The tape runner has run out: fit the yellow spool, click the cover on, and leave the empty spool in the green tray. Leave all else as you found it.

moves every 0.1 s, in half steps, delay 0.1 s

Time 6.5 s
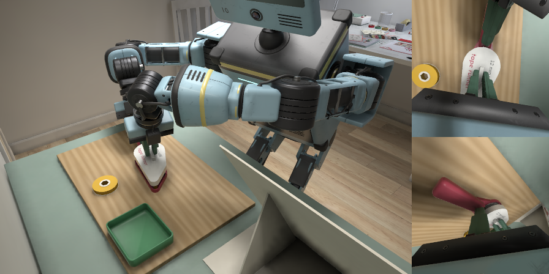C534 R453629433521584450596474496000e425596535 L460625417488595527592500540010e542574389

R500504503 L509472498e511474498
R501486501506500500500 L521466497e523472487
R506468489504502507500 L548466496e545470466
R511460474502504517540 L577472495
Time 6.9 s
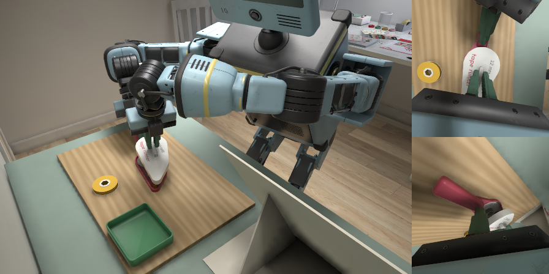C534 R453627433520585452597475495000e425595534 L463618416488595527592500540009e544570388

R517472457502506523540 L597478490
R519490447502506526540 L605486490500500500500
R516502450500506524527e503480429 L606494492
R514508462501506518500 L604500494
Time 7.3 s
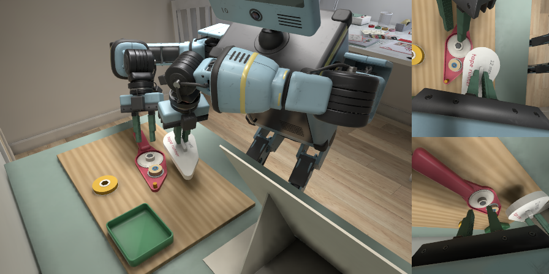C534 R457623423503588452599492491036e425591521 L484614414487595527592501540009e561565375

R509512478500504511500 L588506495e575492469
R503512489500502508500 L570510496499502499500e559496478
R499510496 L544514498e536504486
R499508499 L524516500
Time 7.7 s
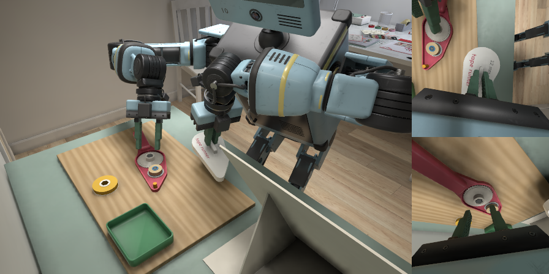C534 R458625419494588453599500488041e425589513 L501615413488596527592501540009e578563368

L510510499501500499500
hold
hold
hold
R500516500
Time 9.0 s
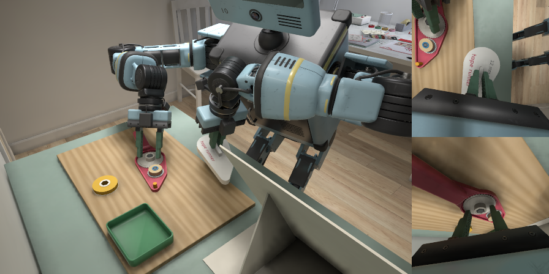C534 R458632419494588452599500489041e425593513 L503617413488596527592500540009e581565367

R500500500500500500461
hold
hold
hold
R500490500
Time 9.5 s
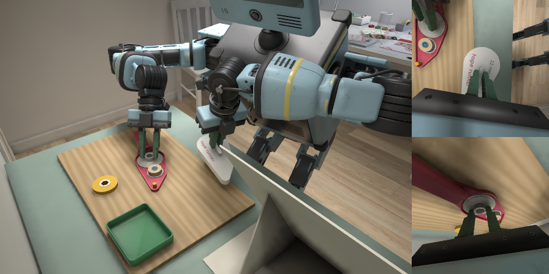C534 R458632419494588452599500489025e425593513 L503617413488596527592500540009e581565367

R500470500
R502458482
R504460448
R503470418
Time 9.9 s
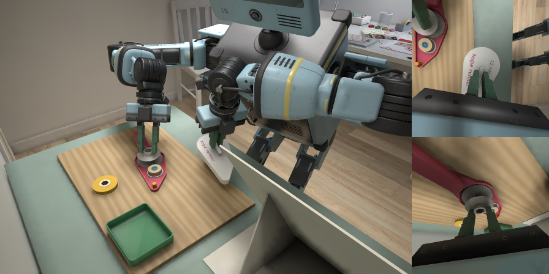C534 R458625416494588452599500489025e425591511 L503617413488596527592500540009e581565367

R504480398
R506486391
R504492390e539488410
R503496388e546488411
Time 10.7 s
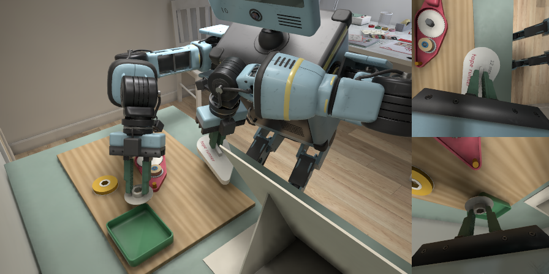C534 R460621370495588453599500489025e443586472 L503617413489596527592500540009e581564367

R503510421
R501512442
R500514465
R499510482
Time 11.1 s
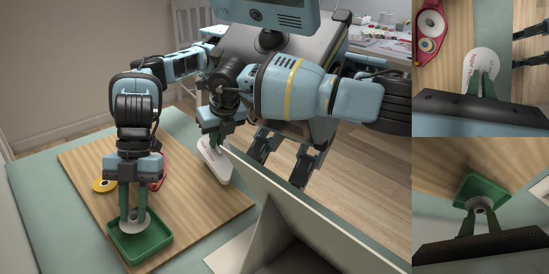C534 R461623354495588453599500489025e457586458 L503617413488596527592500540009e581564367

R499504493
hold
hold
R506518500
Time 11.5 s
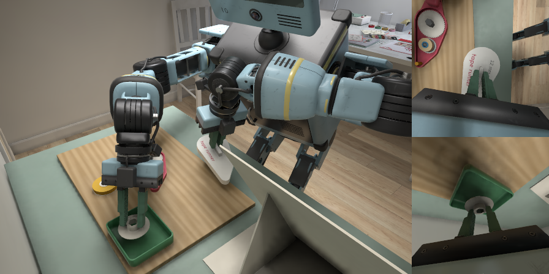C534 R461624353494588452599500489025e460587456 L503617413488596527592500540009e581564367

R508536500
R506536500
R501526501
R500516500
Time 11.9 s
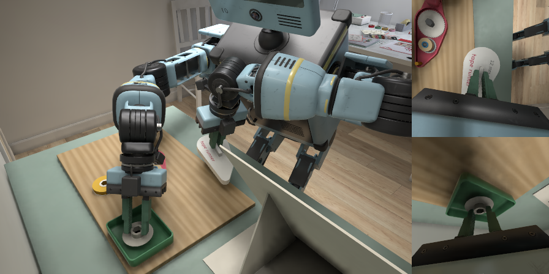C534 R462630353494588452599500489025e459590456 L503617413488596527592500540009e581564367

R500510500501500499517
hold
hold
hold
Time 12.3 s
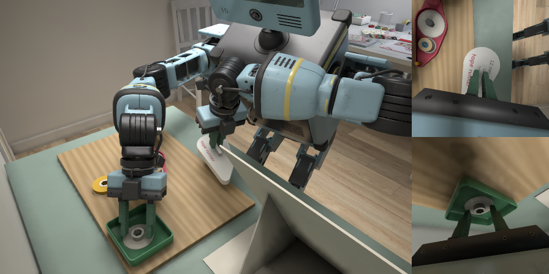C534 R462632353495588453599500489042e459591456 L503617413488596527592500540009e581564367

R500496500
R500482500
R497466506500502500500
R482462525509504498500
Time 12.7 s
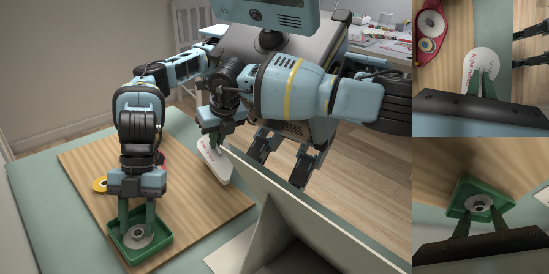C534 R462630353495588453599500489042e459590456 L503617413488596527592500540009e581564367

R465466548519508494536
R449478569524512491500
R442488581527514491500
R436496587530514491500
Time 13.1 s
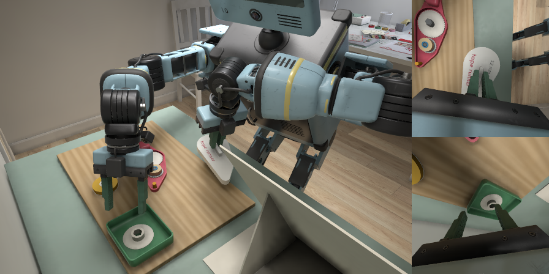C534 R453623365496594466598497481070e455585459 L503617413488595527592500540009e581564367

R437500588530514491500
R439504584530514494500
R443506580528514495500
R451510567524512497500
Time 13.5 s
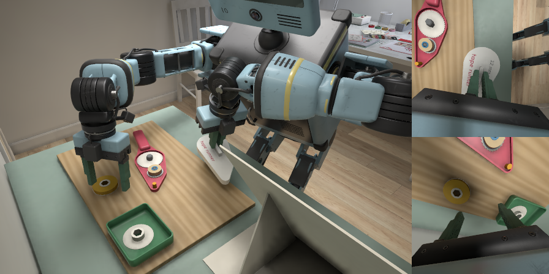C534 R440623383498599487595498470078e449583466 L503617413488596527592500540009e581564367

R463514551519510497500
R476516533513506499500
R487514518507504499500
R494512508504502499500
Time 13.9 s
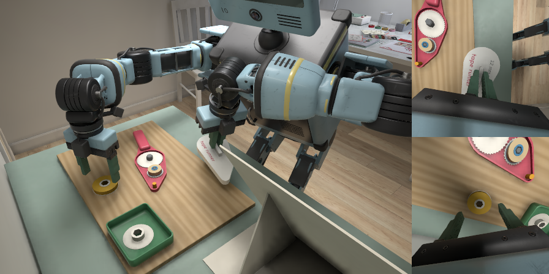C534 R433626393500600499593500464078e445583469 L503617413488596527592500540009e581564367

R500508503
hold
R500500500
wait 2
R503516500500494500500
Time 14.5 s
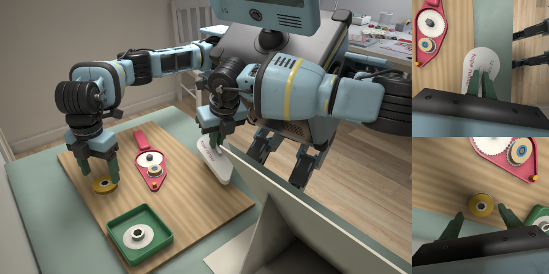C534 R433628394500600500593500463078e445584469 L503617413488596527592500540009e581564367

R504532502500490500500
R504534502
R503524500
R500512500
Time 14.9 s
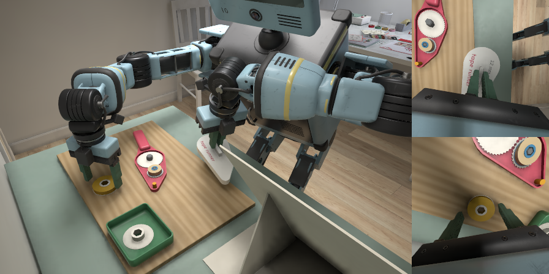C534 R433633394500600500594500467078e444587470 L503617413488596527592500540009e581564367

R500504500500498500500
hold
R500500500500500500460
R500500500500500500460
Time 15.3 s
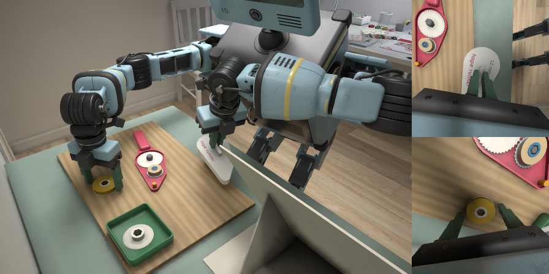C534 R433634394500600500595500468078e444588470 L503617413488596527592500540009e581564367

R500500500500500500460
R500500500500500500490
R500496500500500500490
R500480500500500500490
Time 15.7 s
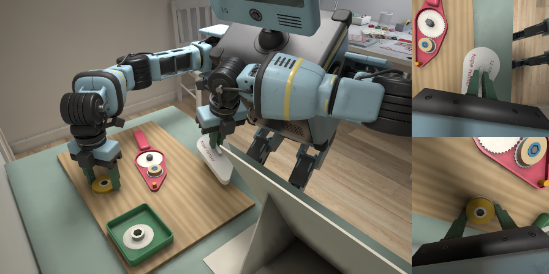C534 R433634394500600500595500468063e444588470 L503617413488596527592500540009e581564367

R503462503
R516452518500498500500
R533450535500494500500
R550460554500492500500
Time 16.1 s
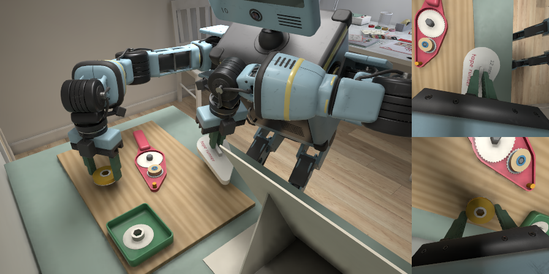C534 R436626397500600500595500469063e443584472 L503617413488595527592500540009e581564367

R565474568500492500500
R571488574501492499500
R568498571501492499500
R557506559501494499500
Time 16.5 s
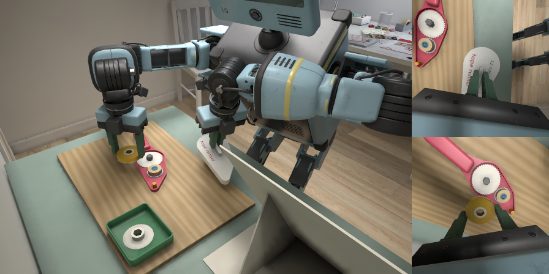C534 R449621411500600499597500475063e435583484 L503617413488595527592500540009e581564367

R545510546501494499500
R529514528
R516516515501498499500
R507512507
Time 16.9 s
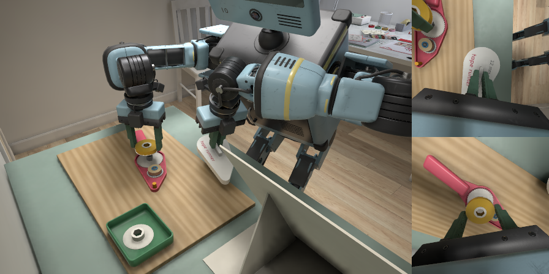C534 R458624419500600500598500478063e432585490 L503617413488596527592500540009e581564367

R501508501
hold
hold
hold
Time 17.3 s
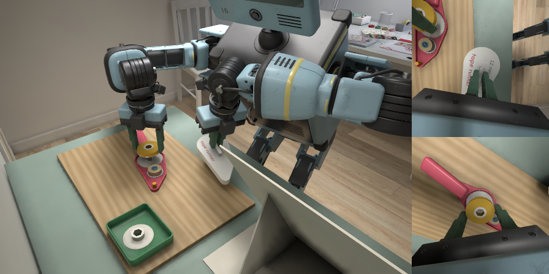C534 R458625420500600500598500479063e431587491 L503617413488596527592500540009e581564367

R499512501500498500500
R496524501499498499500
R496524501
R500516500
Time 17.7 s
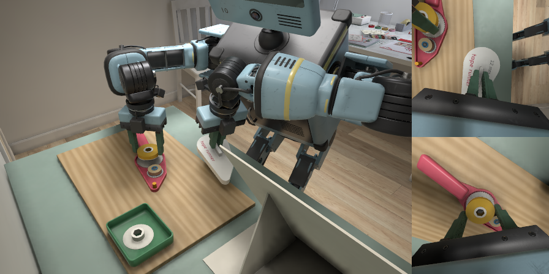C534 R458628420501600500598499480063e431588491 L503617413488596527592500540009e581564367

R501512499
R500514500
R500514500e498500504
R500514500
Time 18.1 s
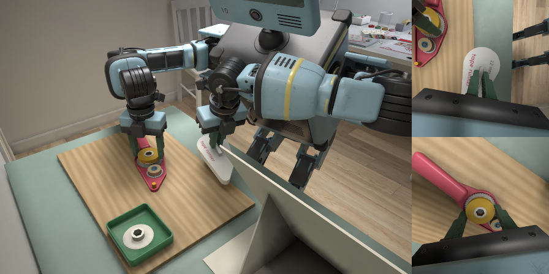C534 R458631420501600500598499480063e431590492 L503617413488596527592500540009e581564367

R500510500
R500506500
R500504500
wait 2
R500504500500500500511
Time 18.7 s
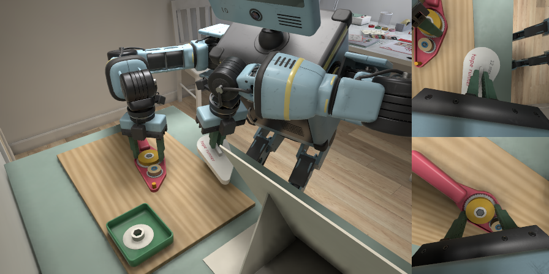C534 R458633420501600500598499480063e431590492 L503617413488596527592500540009e581564367

hold
hold
hold
R500490500
R499474501497498500500
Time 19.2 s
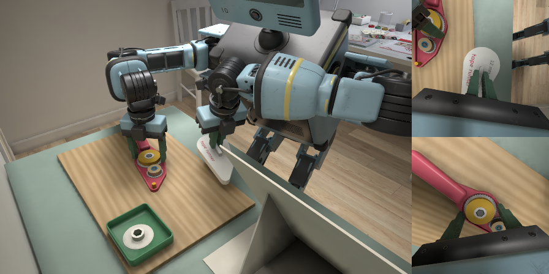C534 R458633420501600500598499480074e431590492 L503617413488596527592500540009e581564367

R500456511 L490500501
R499444528496496501500 L473500500497500500500
R495444551491496502500 L450500499496500498500
R491450573489494502500 L431500501496500498500
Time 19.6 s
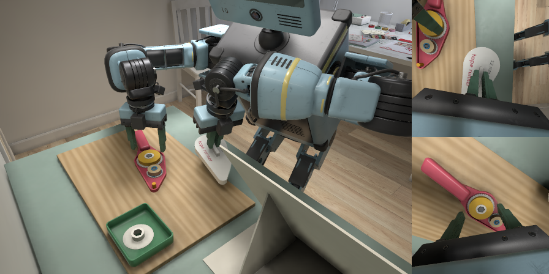C534 R458625423500600497598499482074e430586495 L501617413489596527592500540009e578564367

R491462585490494501500 L415500502494500497500
R491474587491494502500 L404498502492500497500
R493486580493494501500 L400500500493498498500e410498559
R495498565494496500500 L401502502493498498500
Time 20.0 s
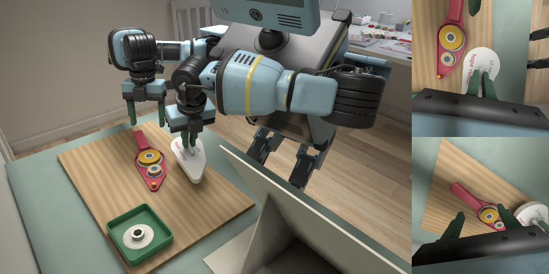C534 R456616440498599489599500486074e426585513 L483617413491597523592499539009e561565376

R497508547496498501500 L412506499493500498500
R497512527499498501500 L429512500494500500500
R498510513500498500500 L450516499
L475518499497500500500
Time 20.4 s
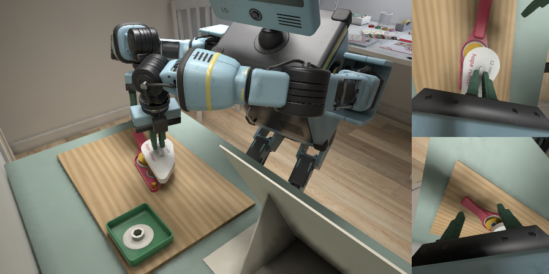C534 R455617451498599485599500488074e425586525 L464618414493598518592499540009e544567389

L489516500
R501500499 L496510498
L499504499
hold
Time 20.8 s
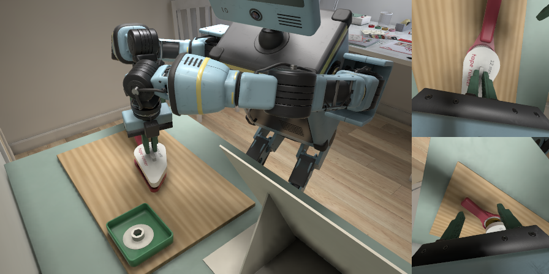C534 R455617451498599485599500489074e425586526 L460622414493598517592500540009e541570392

hold
L494512508499498499500
L488522516497498500500
L489520515
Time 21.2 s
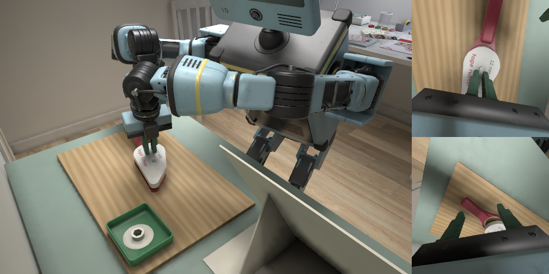C534 R455617451498599486599500488074e425586526 L460624415493598516591500540009e540570393

L495512510
L500512503
L500514500
L500520500
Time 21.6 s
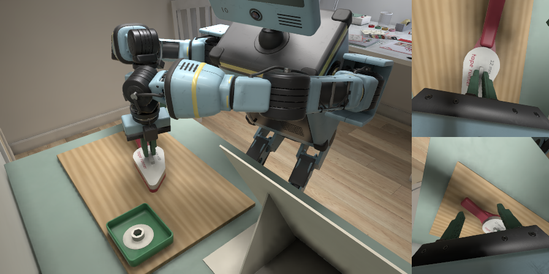C534 R455617451498599485599500488074e425586526 L459626417493598516591500540009e539572394

L500528500
L500530500
hold
hold
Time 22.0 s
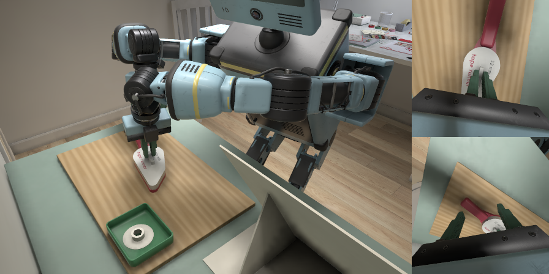C534 R455617451498599485599500489074e425586526 L459627417492598516591501541009e539573393

L500514500
L500504500
L500496500e495492507
Re501494504 L500490500e497488508
L500490500
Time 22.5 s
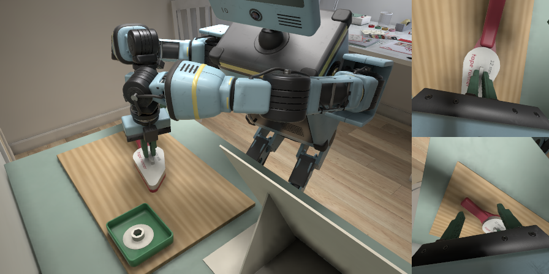C534 R455617451498599486599500488074e425587526 L459627417493598516591500540009e539572394

L500492500
hold
hold
hold
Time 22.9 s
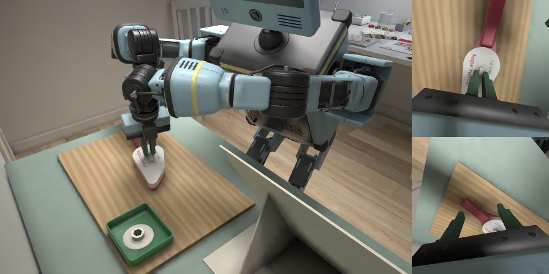C534 R455617451498599486599500488074e425586526 L458626416493599516591500541009e539571394

L501504499
L501510499500500500525
L501510499
L500504500
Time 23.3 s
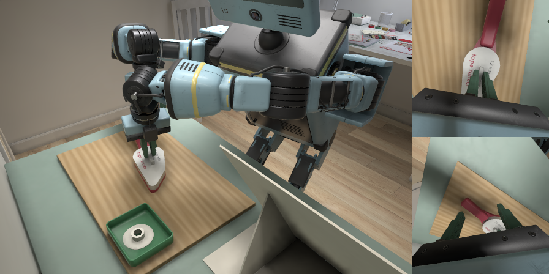C534 R455617451498599486599500488074e425586526 L459627416493599515591500540017e539572394

hold
L500498500
L500480500
L501460501503500500500
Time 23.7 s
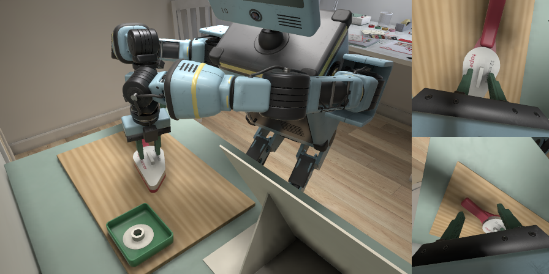C534 R455617451498599486599500489074e425586526 L459627416493599516591500540034e539572394

L508438503506500503500
L517424504508500503500
L535418506508502503500e536454480
L548422508510502505500
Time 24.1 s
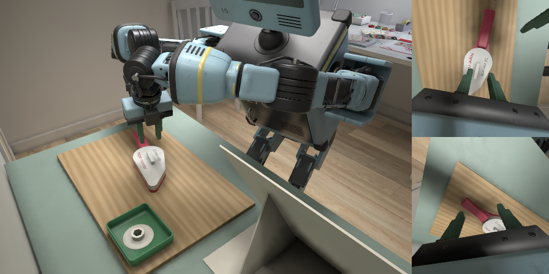C534 R455617451498599485599500489074e425586526 L461612417491598520591500540034e541567393

L553438508510500505500
L549462506508500503500
L537484504
L522500504503502500500
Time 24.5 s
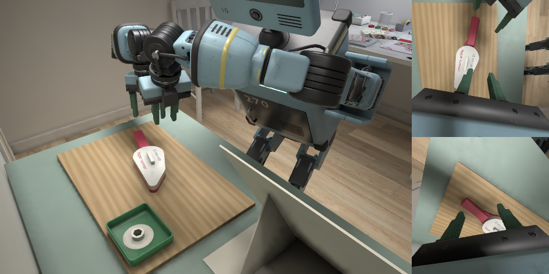C534 R455617451498599485599500489074e425586526 L472601418488596526592501540034e552560385

hold
L503502500501500499500
hold
hold
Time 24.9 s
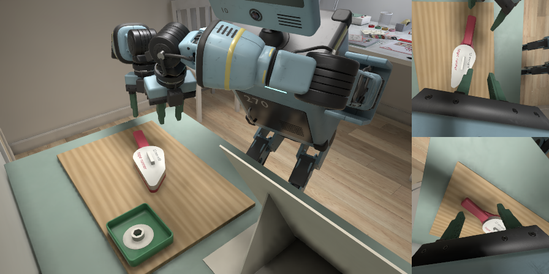C534 R455617451498599486599500488074e425586526 L474601419488596527592500540034e554560383

hold
hold
hold
hold
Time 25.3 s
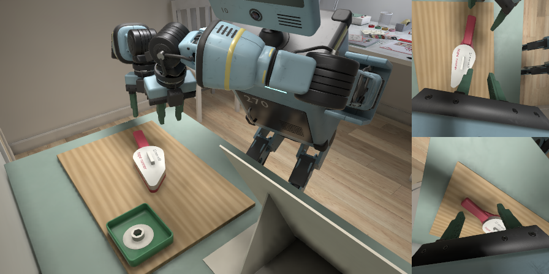C534 R455617451498599486599500488074e425586526 L474601419488596527592500540034e554560383

hold
hold
hold
hold
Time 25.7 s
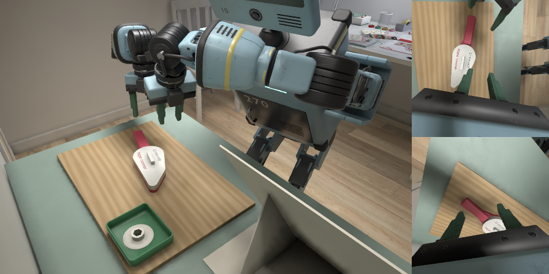C534 R455617451498599485599500488074e425586526 L474601419488596527592500540034e554560383

done
